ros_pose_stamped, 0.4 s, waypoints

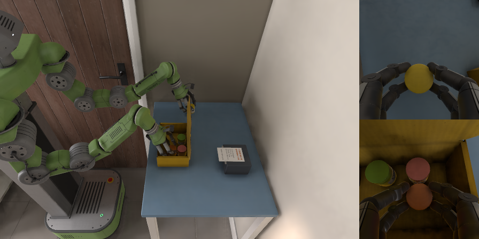R 607 -41 47, 51 -2 -86, -3 -100 0, 30, tips 19 -23 147, 18 23 147, -18 26 147, -18 -25 147. L 711 227 75, 49 -17 -85, -32 -95 0, 24, tips 19 19 146, 18 -21 146, -18 -23 147, -18 23 147. Base. Camera 626 -654 852, 2 71 -70, 100 -1 2
right_pose: {position: {x: 0.6070, y: -0.0413, z: 0.0469}, orientation: {x: 0.964, y: -0.015, z: 0.267, w: 0.004}}
right_gripper: {position: 0.0297}
right_thumb: {thumb_x: 0.0187, thumb_y: -0.0226, thumb_z: 0.1467}
right_index: {index_x: 0.0184, index_y: 0.0231, index_z: 0.1465}
right_middle: {middle_x: -0.0184, middle_y: 0.0260, middle_z: 0.1466}
right_ring: {ring_x: -0.0184, ring_y: -0.0252, ring_z: 0.1465}
left_pose: {position: {x: 0.7106, y: 0.2270, z: 0.0752}, orientation: {x: 0.950, y: -0.158, z: 0.267, w: 0.044}}
left_gripper: {position: 0.0243}
left_thumb: {thumb_x: 0.0192, thumb_y: 0.0195, thumb_z: 0.1461}
left_index: {index_x: 0.0184, index_y: -0.0208, index_z: 0.1458}
left_middle: {middle_x: -0.0184, middle_y: -0.0228, middle_z: 0.1468}
left_ring: {ring_x: -0.0184, ring_y: 0.0226, ring_z: 0.1466}
base: {forward: 0.0000, left: 0.0000, turn_left: 0.000}

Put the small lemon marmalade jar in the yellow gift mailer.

right_pose: {position: {x: 0.6139, y: -0.0493, z: 0.1125}, orientation: {x: 0.949, y: 0.053, z: 0.311, w: -0.019}}
right_gripper: {position: 0.0693}
right_thumb: {thumb_x: 0.0187, thumb_y: -0.0432, thumb_z: 0.1468}
right_index: {index_x: 0.0184, index_y: 0.0427, index_z: 0.1466}
right_middle: {middle_x: -0.0184, middle_y: 0.0439, middle_z: 0.1467}
right_ring: {ring_x: -0.0184, ring_y: -0.0441, ring_z: 0.1466}
left_pose: {position: {x: 0.6458, y: 0.1800, z: 0.1097}, orientation: {x: 0.959, y: -0.096, z: 0.265, w: 0.027}}
left_gripper: {position: 0.0090}
left_thumb: {thumb_x: 0.0179, thumb_y: 0.0038, thumb_z: 0.1403}
left_index: {index_x: 0.0184, index_y: 0.0015, index_z: 0.1370}
left_middle: {middle_x: -0.0184, middle_y: 0.0046, middle_z: 0.1358}
left_ring: {ring_x: -0.0184, ring_y: -0.0039, ring_z: 0.1362}
base: {forward: 0.0000, left: -0.0001, turn_left: 0.000}
